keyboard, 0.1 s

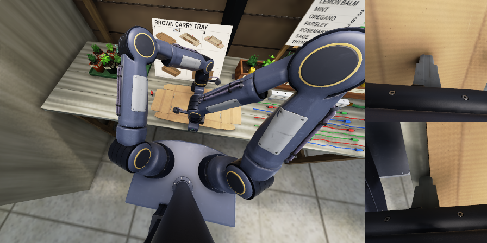R 57 616 239, 1 100 5, 18 -5 98, 0. L 86 627 394, -6 94 -33, -18 -34 -92, 0. Base. Camera 642, 0 92 39, 100 0 0

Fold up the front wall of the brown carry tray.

R> d1 r4 w3 i3 l1
